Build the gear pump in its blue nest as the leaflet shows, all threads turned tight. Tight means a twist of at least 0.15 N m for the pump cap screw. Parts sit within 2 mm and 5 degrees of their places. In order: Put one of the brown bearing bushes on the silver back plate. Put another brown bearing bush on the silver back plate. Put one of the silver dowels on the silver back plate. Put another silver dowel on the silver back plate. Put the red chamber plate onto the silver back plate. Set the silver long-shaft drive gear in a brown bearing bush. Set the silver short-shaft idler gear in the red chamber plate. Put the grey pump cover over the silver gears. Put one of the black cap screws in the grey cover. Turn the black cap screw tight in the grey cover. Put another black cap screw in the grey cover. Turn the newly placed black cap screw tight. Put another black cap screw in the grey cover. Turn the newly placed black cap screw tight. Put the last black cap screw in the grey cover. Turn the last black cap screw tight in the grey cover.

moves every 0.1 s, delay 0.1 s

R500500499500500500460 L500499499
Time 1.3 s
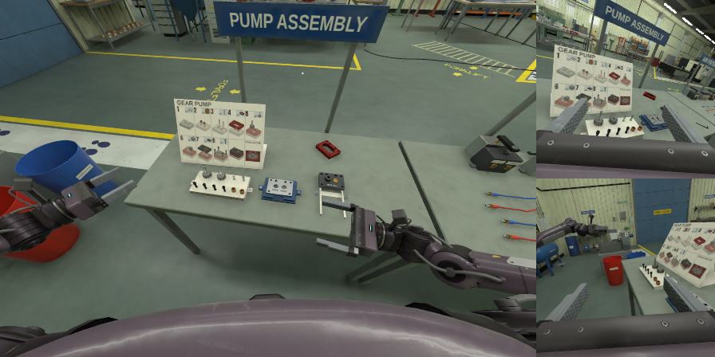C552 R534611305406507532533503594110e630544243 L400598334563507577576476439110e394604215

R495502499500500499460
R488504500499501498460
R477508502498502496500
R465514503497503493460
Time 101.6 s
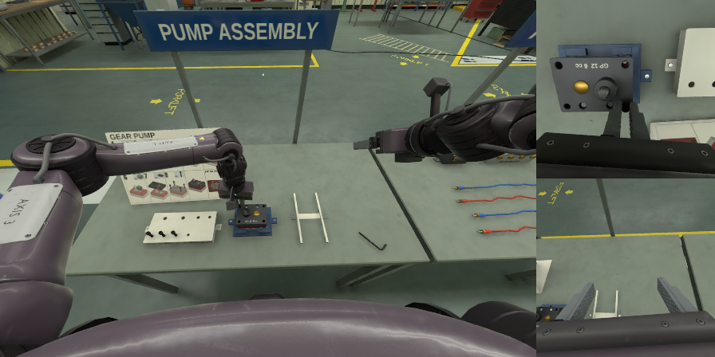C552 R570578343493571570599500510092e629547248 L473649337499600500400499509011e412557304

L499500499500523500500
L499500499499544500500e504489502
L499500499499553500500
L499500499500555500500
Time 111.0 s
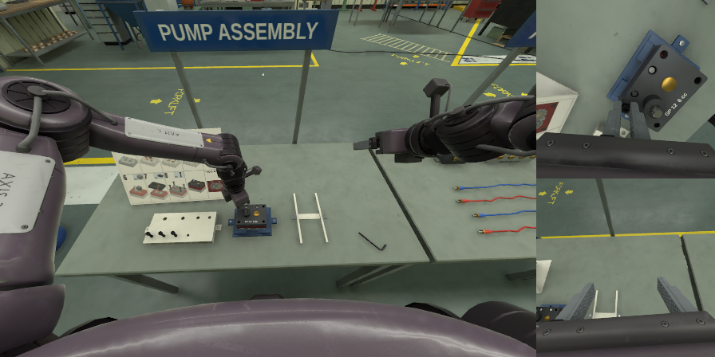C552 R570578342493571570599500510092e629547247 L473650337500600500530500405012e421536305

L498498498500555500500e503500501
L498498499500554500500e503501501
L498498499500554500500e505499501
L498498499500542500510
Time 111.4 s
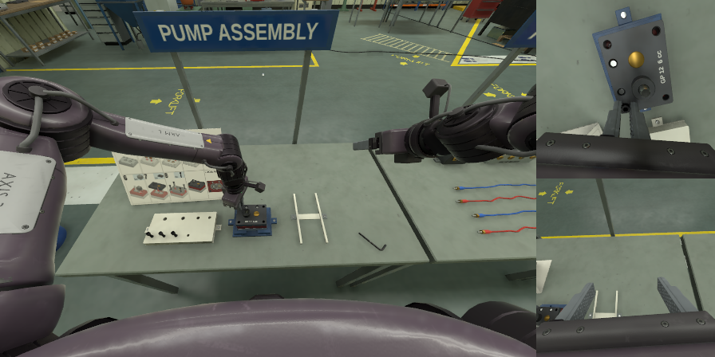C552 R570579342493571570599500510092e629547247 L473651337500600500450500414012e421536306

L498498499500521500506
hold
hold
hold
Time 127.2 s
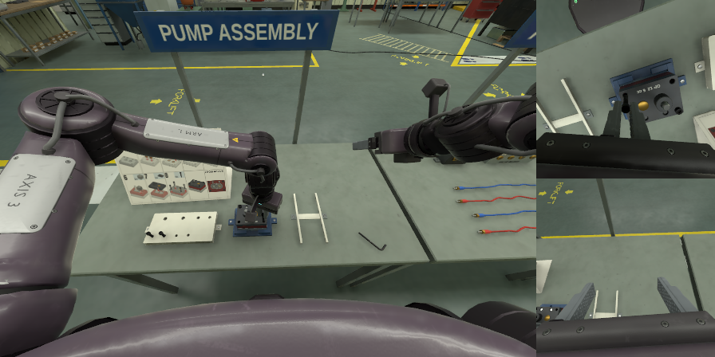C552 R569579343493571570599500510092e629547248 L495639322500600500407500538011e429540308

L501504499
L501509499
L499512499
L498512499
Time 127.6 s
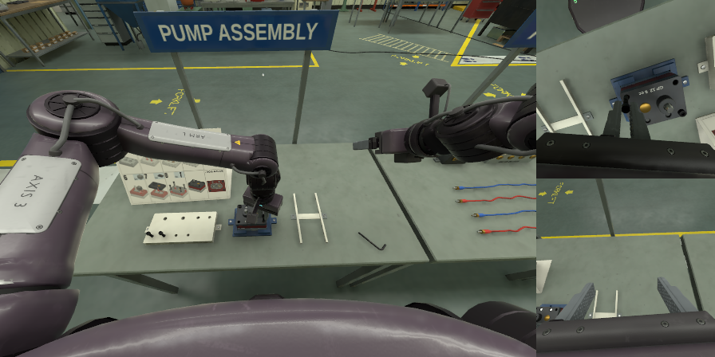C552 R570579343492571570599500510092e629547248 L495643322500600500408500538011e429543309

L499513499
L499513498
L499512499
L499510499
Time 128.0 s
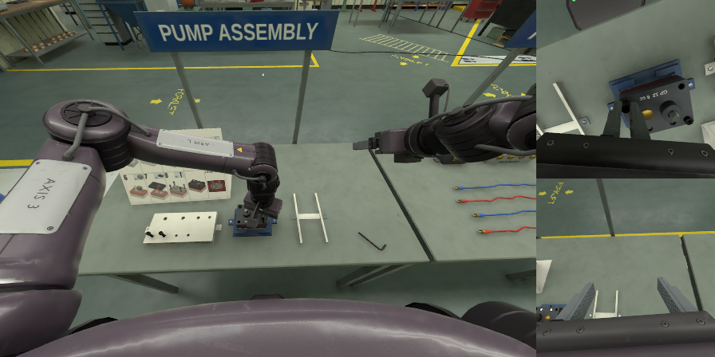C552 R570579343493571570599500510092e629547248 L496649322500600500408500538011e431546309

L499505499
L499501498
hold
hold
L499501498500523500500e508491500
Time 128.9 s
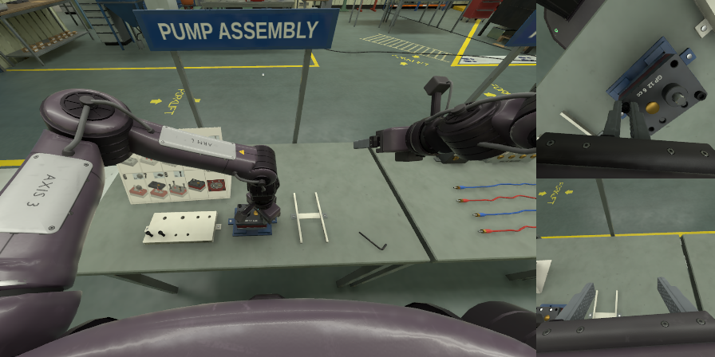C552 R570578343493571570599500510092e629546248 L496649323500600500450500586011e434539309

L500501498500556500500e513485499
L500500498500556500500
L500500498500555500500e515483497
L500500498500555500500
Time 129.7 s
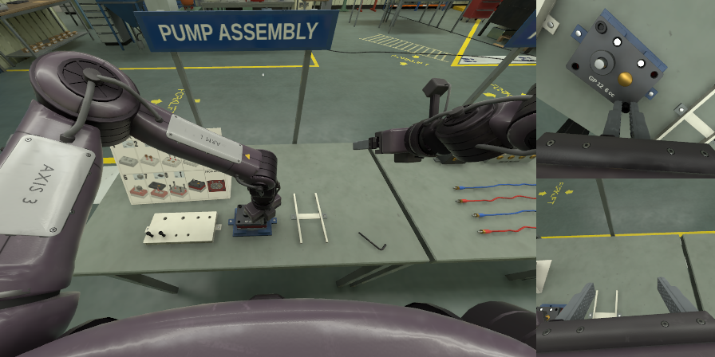C552 R570578343493571570599500510092e629547248 L495650322499600500591501541011e441531308

L500500498499555500500e502500500
L500500498500555500500e500504501
L500500498500555500500e502500500
L500500498499555499500e502500500
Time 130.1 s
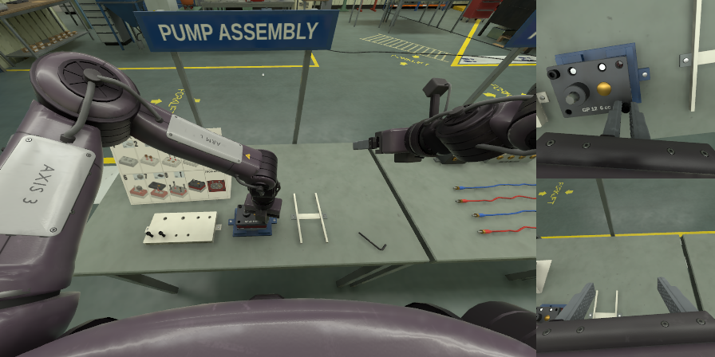C552 R570578343493571570599500510092e629547248 L495650322499600500595501469011e441531308

L500500498499555499500e499503501
L500500498500555500500e501502501
L500500498500555500500e501503501
L500500498499555499500e498504501
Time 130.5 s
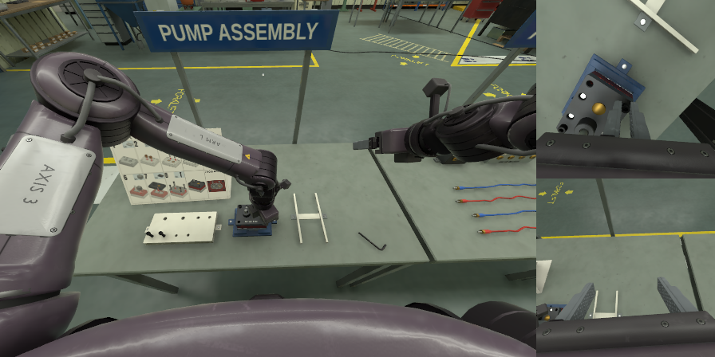C552 R570579343493571570599500510092e629547248 L496650322499600500531500405011e441531308

L500500498499554499500e501501500
L500500498500554500500e502500500
L500500498500555500500e500503501
L500500498499555500500
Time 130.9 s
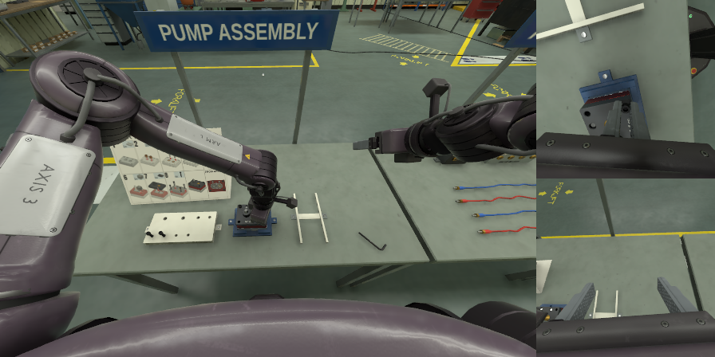C552 R570578343493571570599500510092e629547248 L496650322499600500451500413011e441531308

L500500498499551499510e508493498
L500500498500532500507
L500500498500511500500
hold
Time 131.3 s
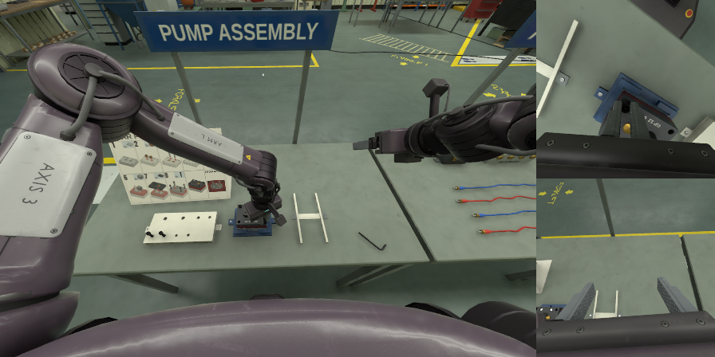C552 R570579343493571570599500510092e629547248 L496650322499600500410500456012e444528307

L498499499
hold
L498499499500496500500
L499500499500477500500
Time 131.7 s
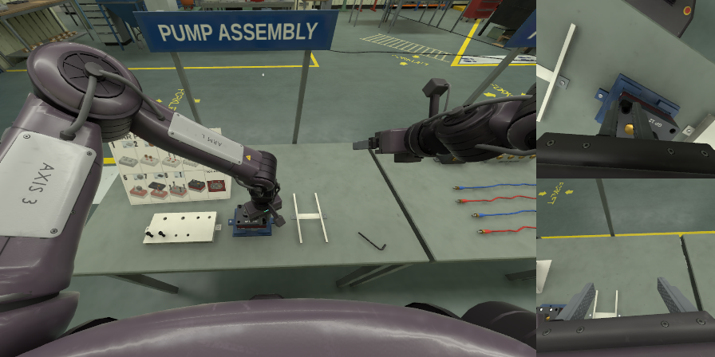C552 R569578343493571570599500510092e629547248 L495650322500600500410500455018e443528307

L500500499500456500500
L499499499500447500500
L499499499500445500500
L499499499501445500500
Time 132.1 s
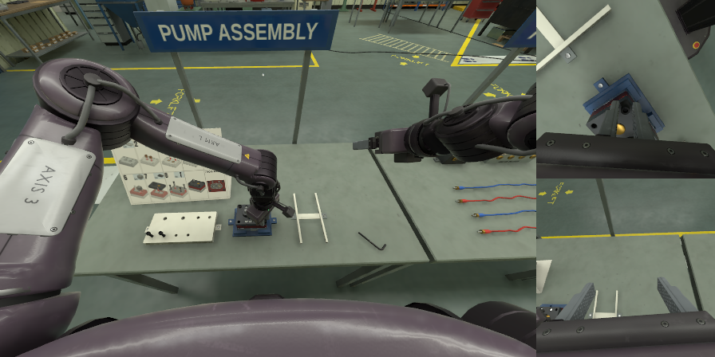C552 R569578343493571570599500510092e629547248 L496650322500600499456499410018e438535309

L499500499501446500500
L499500499500446500500
L499499499500445500500
L499499499500445500500
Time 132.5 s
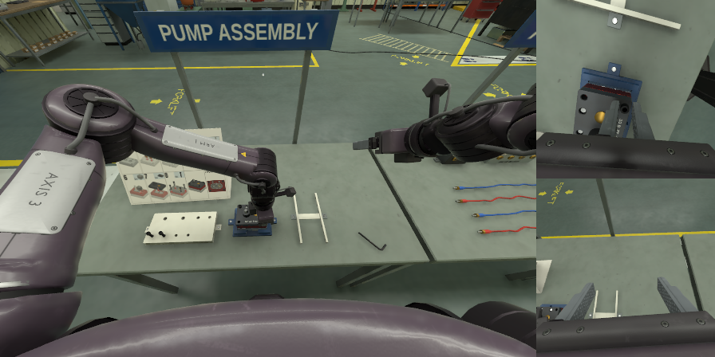C552 R570578343493571570599500510092e629547248 L496650322500600500527500404018e434541309

L499500499500445500500e495514500
Re500499502 L499500499500445501500
L499499499500445501500
L499499499501445500500
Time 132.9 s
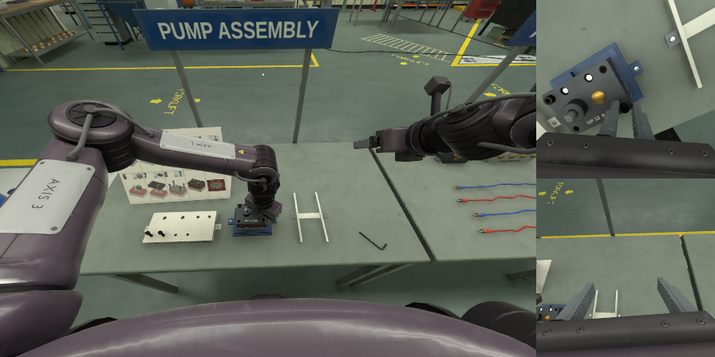C552 R570578343493571570599500510092e629547248 L496650322499600499594500465018e431549309

L498501498501445500500
L499499499500446500500
L499499499500445500500e500505500
L499500499500445500500e503498501
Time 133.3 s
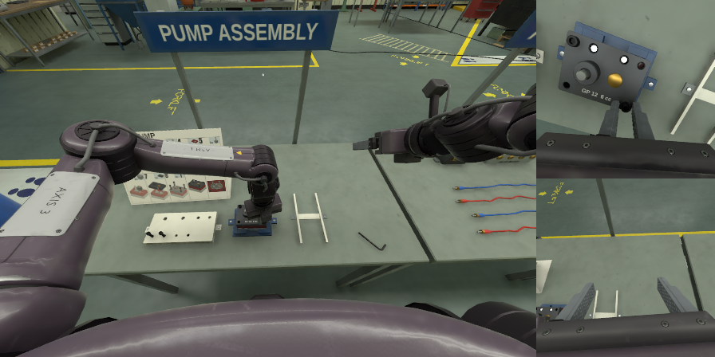C552 R570579343493571570599500510092e629547248 L496650322500600500593500536018e428554309

L500499499500446500500e504498501
L499499499500445500500e503500501
L499500498500445500500e503499501
L498500498500445500500e503501501
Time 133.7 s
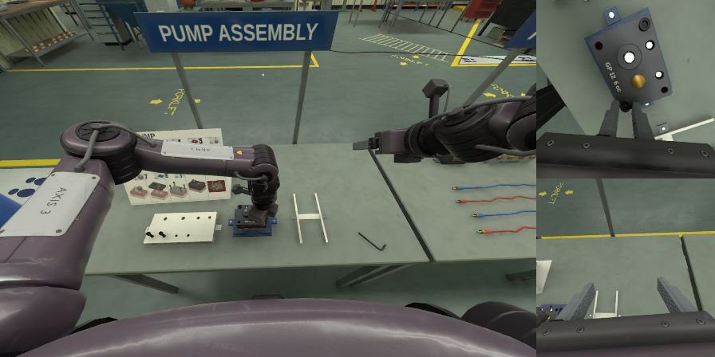C552 R570579343493571570599500510092e629547248 L496650322500600500525501597018e429553309

L499499499501445500500e503499501
L499499499500445500500e503501501
L499499499500446500500e503500501
L499499499500445500500
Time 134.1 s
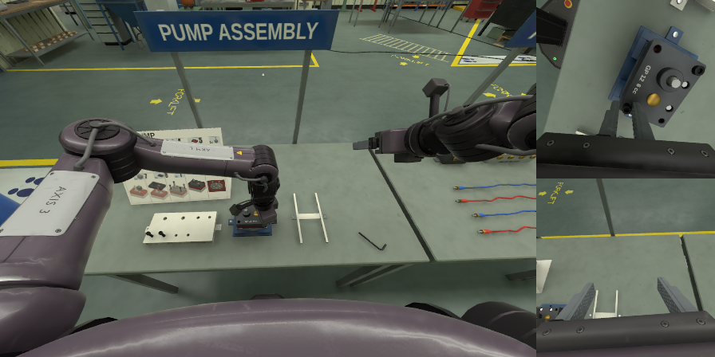C552 R570578343493571570599500510092e629547248 L496650322500600500445500584018e429553309

L499500499500449500500
L498500499500468500500e501506500
hold
hold
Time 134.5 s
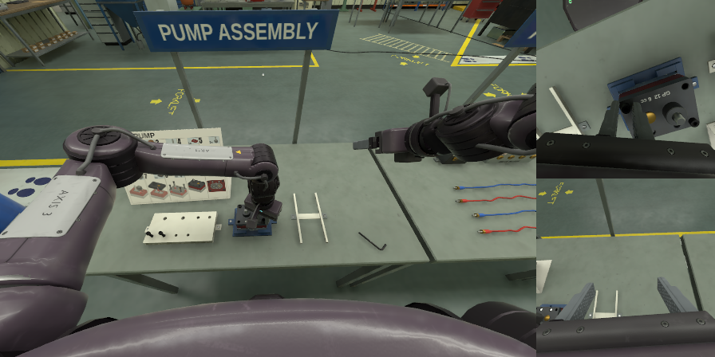C552 R570578343493571570599500510092e629547248 L496650322499600500408500538018e428555309

hold
hold
L499499499
L498499499
hold
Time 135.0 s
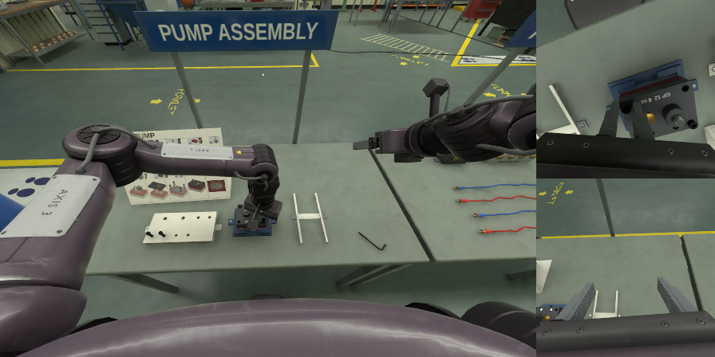C552 R570578343493571570599500510092e629547248 L495650322500600500408500539018e428555309

hold
hold
L499499498500500500482
hold
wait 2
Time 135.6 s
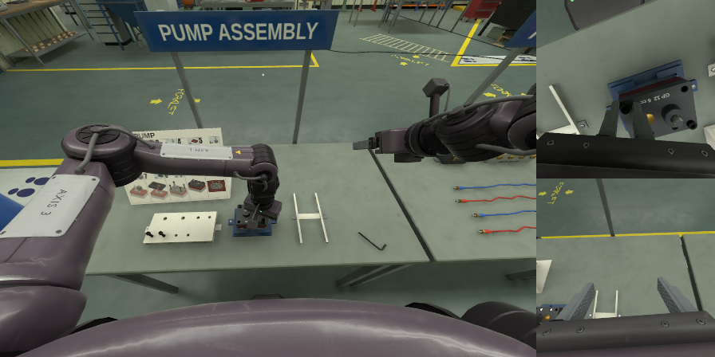C552 R570578343493571570599500510092e629547248 L495650322500600499408500539018e428555309

hold
hold
L499500499500512500500
L499500499500534500500
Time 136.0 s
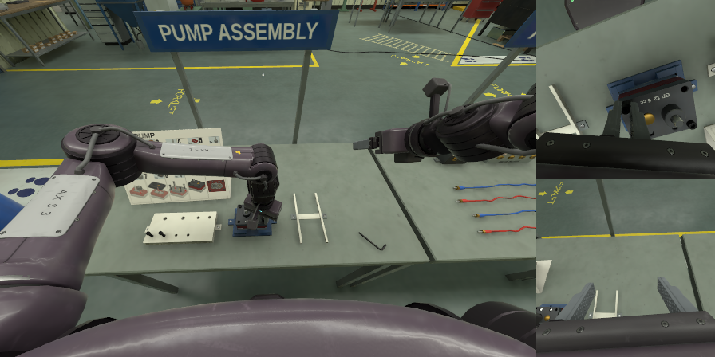C552 R570578343493571570599500510092e629547248 L495650322500600499408500539011e428555309

L499500499500550500500
L500500499500555500500e507486502
L500500499500555499500
L500500499500555499500
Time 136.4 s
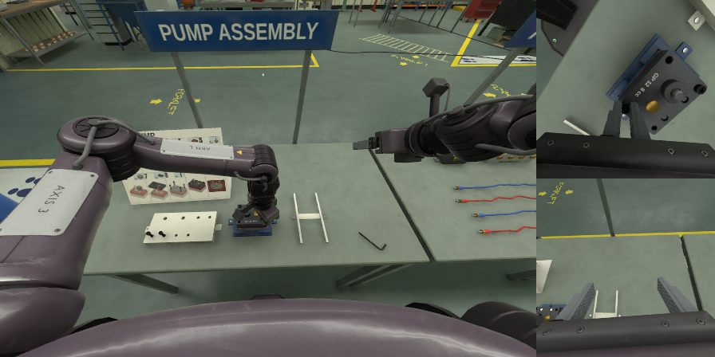C552 R570578343493571570599500510092e629547248 L495649322499600500460500592011e430549309

L500500498500555500500e509484501
L500499498500554500500
L500499498500554500500
L500499497500555500500e510483499
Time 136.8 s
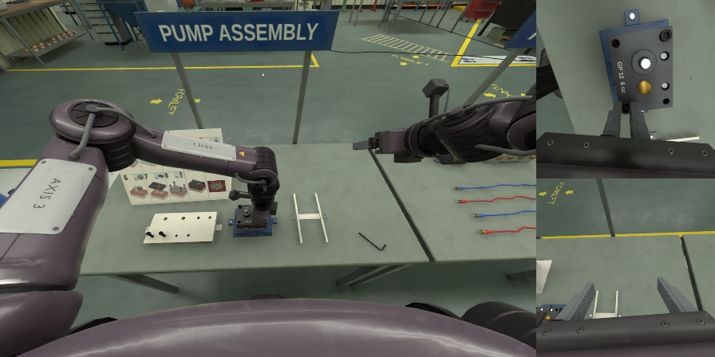C552 R570579343493571570599500510092e629547248 L495651322499600500540500591011e433543309

L500499497499555500500
L500499497499555500500
L500499497499555500500e512483498
L500499496499555500500
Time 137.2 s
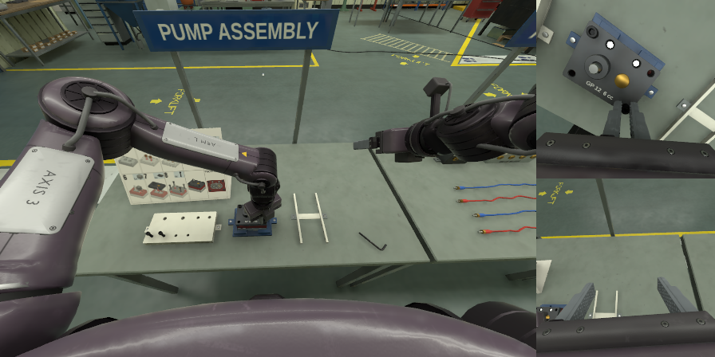C552 R570578342493571570599500510092e629547248 L495650322499600500595501531011e438535308

L499499496499555500500
L499499496499556500500e508491498
L499499496499555500500e504498500
L498499496499555500500e503499500
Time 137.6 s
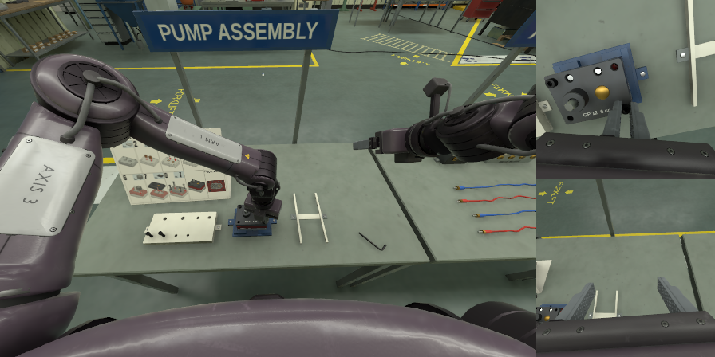C552 R570578342493571570599500510092e628547248 L495650322500600500587501450011e441531307

L498499497499555500500e502500500
L498499497499555500500e502501500
L498499498499554500500e500503501
L498499498500555500500e499503501
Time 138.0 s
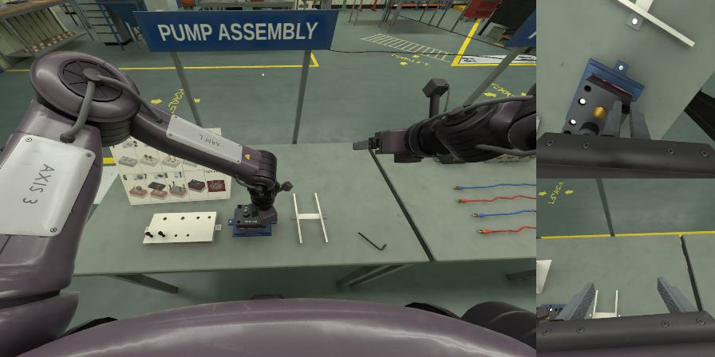C552 R569578342493571570599500510092e628547248 L496650322500600500531500405011e441530307

L498499498500555500500e501500500
L498499499500554500500e503500500
L498499499500555500500e500503501
L498499499500555500500
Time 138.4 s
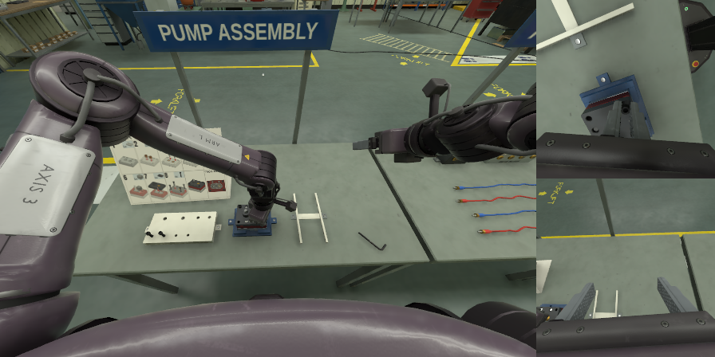C552 R569578343493571570599500510092e628547248 L496650322500600500442500419011e441531308

L498499500500542500510
L498499500500520501506
hold
hold
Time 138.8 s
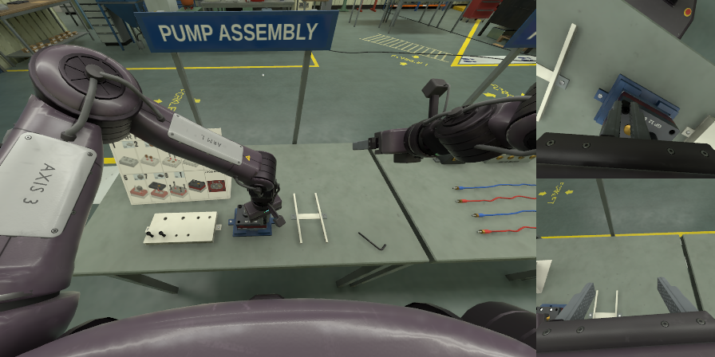C552 R569579343493571570599500510092e629547248 L496650322500600500410500456011e443529307

hold
hold
L500499498500488500500
L500499498500465500500
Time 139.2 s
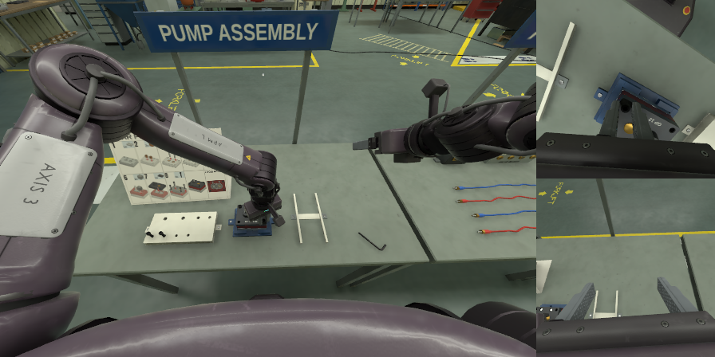C552 R569579343493571570599500510092e629547248 L495650322499600500410499456017e443528307

L499499499501450500500
L498500499501446500500
L499500499500445500500
L499499499500445500500
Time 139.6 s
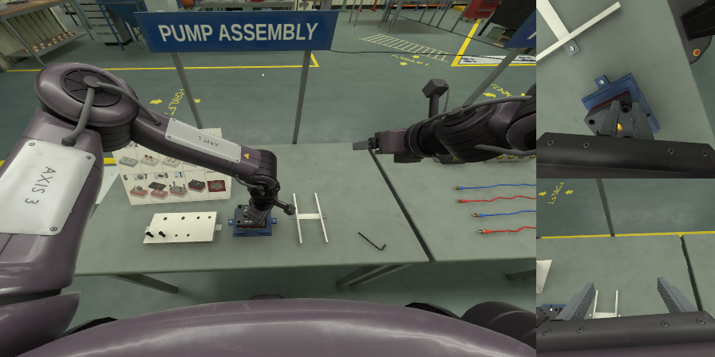C552 R569579343493571570599500510092e629547248 L495650322499600500465500406017e437536309

L499499499501445500500
L499500499501446500500
L499500499500446500500
L500499499500445500500e493515501
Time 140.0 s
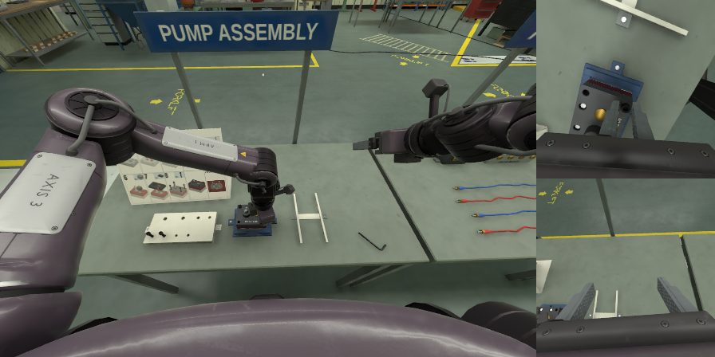C552 R570579343493571570599500510092e629547248 L495650322499600500546500411017e432544309

L499499498500445500500
L499500499501445500500
L499500499501445500500
L500499499500445500500e496514499
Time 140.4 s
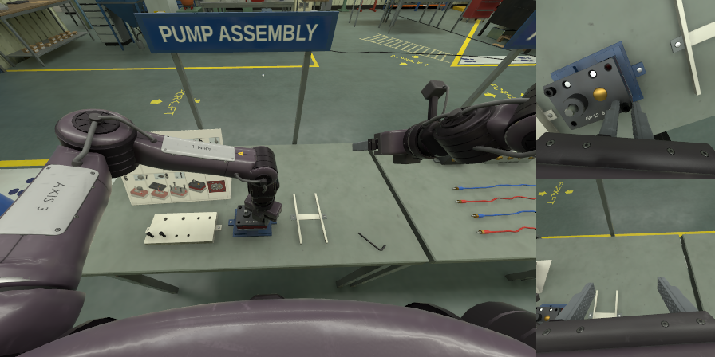C552 R570579343493571570599500510092e629547248 L495651322500600500597500475017e429552309

L499499499500445500500
L499499499500446500500e500502500
L499499499500446500500e503498501
L500500498500445500500e504497501
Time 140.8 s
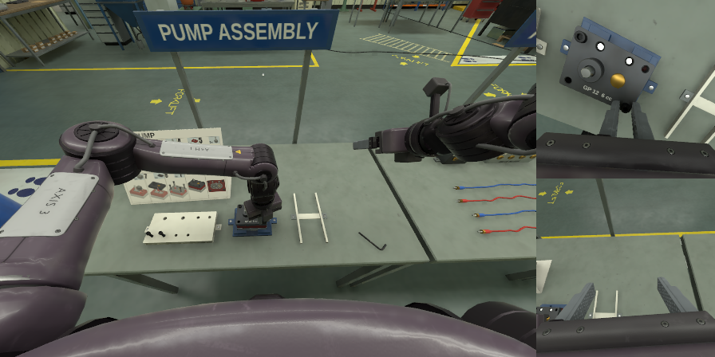C552 R570578343493571570599500510092e629547248 L496650322500600500584500555017e429553309

L499500498500445500500
L499499499500445500500e503499501
L499500499500445500500
L499499499501446500500e503500501
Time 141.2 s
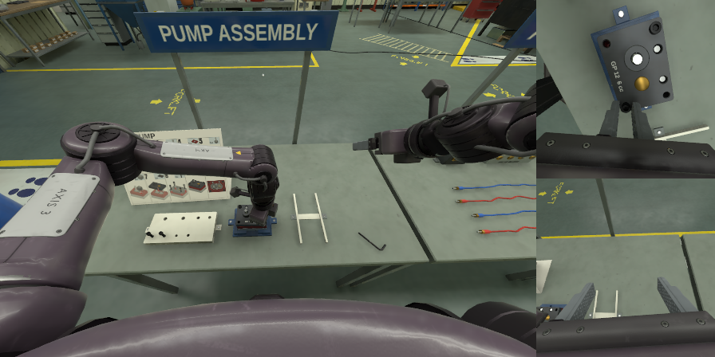C552 R570579343493571570599500510092e629547248 L495651322500600499525501597017e429554309

L498500499500445500500e503500501
L499499499500445500500e503498501
L499499499500445500500e503502501
L499499499500445500500
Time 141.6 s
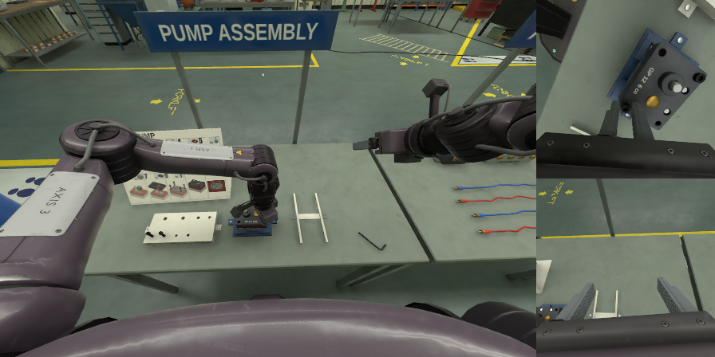C552 R570578343493571570599500510092e629547248 L495650322500600500445500584017e429553309

L499499499500457500500
L499500498500480500500
hold
hold
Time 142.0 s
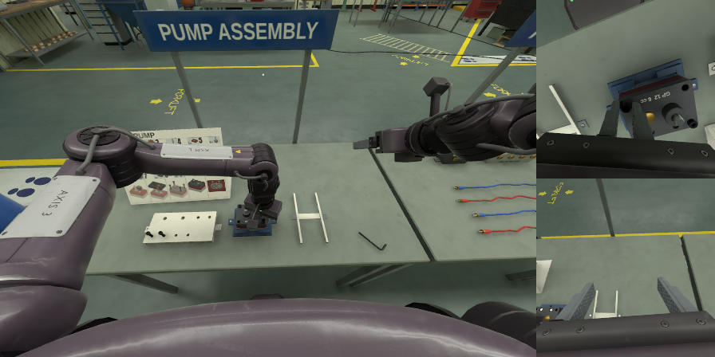C552 R570578343493571570599500510092e629547248 L496650322500600500408500538017e428556309

L499499499500500500482
hold
hold
hold
hold
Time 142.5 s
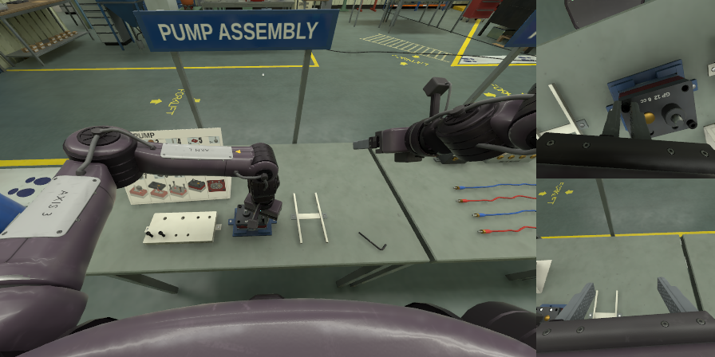C552 R570578343493571570599500510092e629547248 L496650322500600500408500538012e428556309

hold
L499500499500504500500
L499500498500523500500e504492501
L499500498500544500500
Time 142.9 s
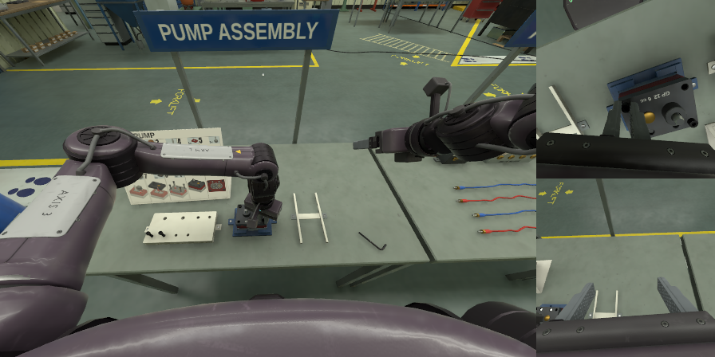C552 R570579343493571570599500510092e629547248 L496650322499600500414500551012e428555309

L499500499500553500500
L499499499500555500500e505486502
L499499499500555500500
L499499499500555500500e506483501
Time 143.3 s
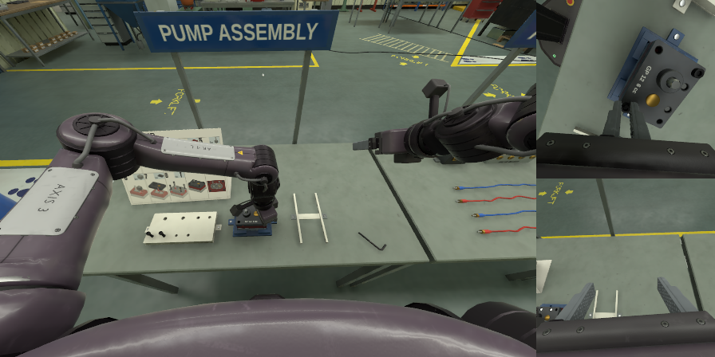C552 R570578343493571570599500510092e629547248 L496650322499600500480500598012e430549310

L499499499500555500500
L499499499500555500500
L499499499500554500500e510483499
L499499499500554500500
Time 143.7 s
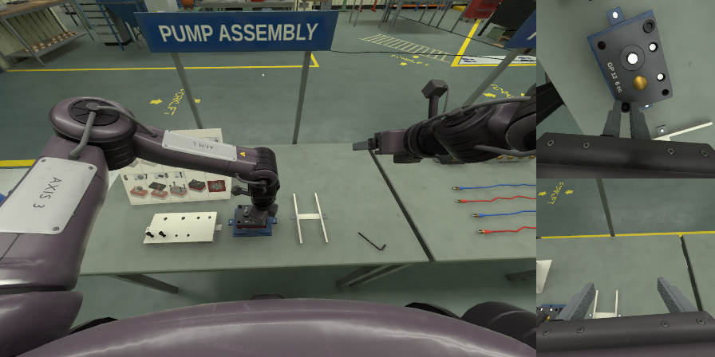C552 R570578343493571570599500510092e629547248 L496650322500600500559500581012e434542309

L499499499500555500500
L499499499500555500500
L499499499500555500500e513483498
L499499499500555500500
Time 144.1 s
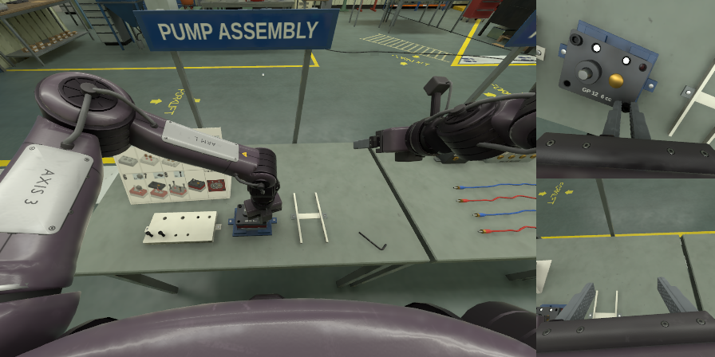C552 R570578343493571570599500510092e629547248 L496650322500600500599500510012e438534308

L499499499500555500500
L499499499500555500500e507494499
L499499499500554500500e503500500
L499499499500554500500e502500500
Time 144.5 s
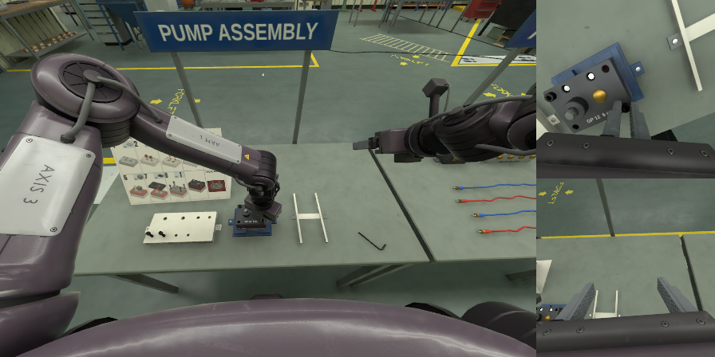C552 R569579343493571570599500510092e629547248 L495650322500600500575500433012e441531308

L499499499500555500500e502500500
L500499499500555500500e500502501
L500499499500555500500e502500500
L500499499499555500500e502499500
